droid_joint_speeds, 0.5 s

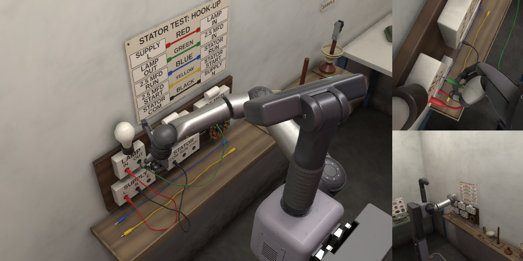R joints 106 20 74 93 89 71 6, 543 61 214, 46 59 -67, -12 -70 -70, 1, tips 13 29 90, 15 48 92, 6 38 52, -9 36 47. Torso joints 822. Base. Camera -167 515 1181, 52 -50 -70, -70 -71 -1

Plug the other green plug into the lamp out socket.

[0.00, -0.01, 0.00, -0.02, 0.00, 0.00, -0.01, 1.00, 0.000, 0.002, -0.002, 0.000, -0.003, -0.003, 0.000, 0.000, 0.000, 0.000, 0.000, 0.000, 0.000, 0.000, 0.000, 0.000]
